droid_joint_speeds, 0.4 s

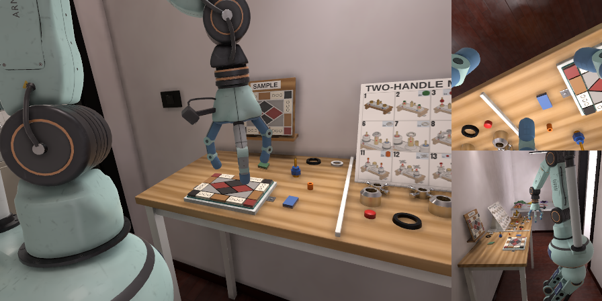R joints 52 -8 139 10 44 -90, 167 -217 174, 2 0 -100, 86 51 1, 93, tips 0 -55 147, 47 27 146, -47 27 146. Torso joints 275. Base. Camera -230 -426 348, 81 49 -30, 49 -87 -11

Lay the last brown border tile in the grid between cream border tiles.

[0.02, 0.00, 0.01, 0.00, -0.01, -0.02, 0.34, 0.000, 0.000, 0.000, 0.000, 0.000, 0.000, 0.000, 0.000, 0.000, 0.000, 0.000, 0.000, 0.000]
